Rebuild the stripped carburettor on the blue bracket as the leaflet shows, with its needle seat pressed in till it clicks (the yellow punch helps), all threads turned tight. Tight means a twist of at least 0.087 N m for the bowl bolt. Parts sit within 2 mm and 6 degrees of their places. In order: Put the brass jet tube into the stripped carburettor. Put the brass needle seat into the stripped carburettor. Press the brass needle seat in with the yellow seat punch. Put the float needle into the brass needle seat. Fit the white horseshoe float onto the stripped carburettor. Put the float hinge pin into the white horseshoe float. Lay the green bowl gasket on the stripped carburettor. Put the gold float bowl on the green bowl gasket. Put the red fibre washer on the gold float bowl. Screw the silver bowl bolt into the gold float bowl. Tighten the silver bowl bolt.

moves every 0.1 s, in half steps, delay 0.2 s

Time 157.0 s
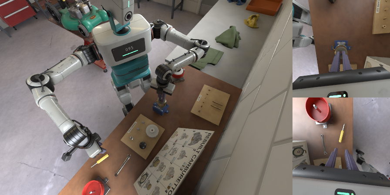C560 R432682281500600500433500574031e379608334 L515686356500600500589500454010e570630406

hold
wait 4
L500500500500456500500
L500500500500420500480e502492499
L498500501500444500500
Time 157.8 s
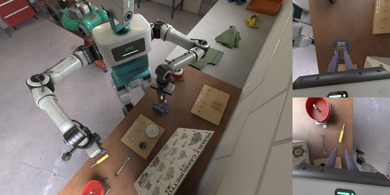C560 R432682281500600500433500574031e379608334 L515686356500600500589500454020e570630406

L500500500500480500500
hold
hold
hold
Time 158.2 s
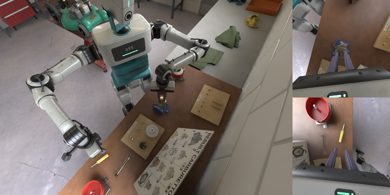C560 R432682281500600500433500574031e379607334 L515686356500600500600500492015e570629406

L500498500500504500500
L500498500500522500500
L500498500500542500500
L500500500500550500500
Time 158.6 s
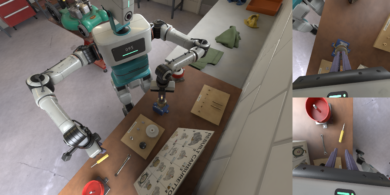C560 R432682281500600500433500574031e379607334 L515686356500600500599500489009e570629406

L500500500500548500500
L500500500500530500500
L500500500500510500510
hold
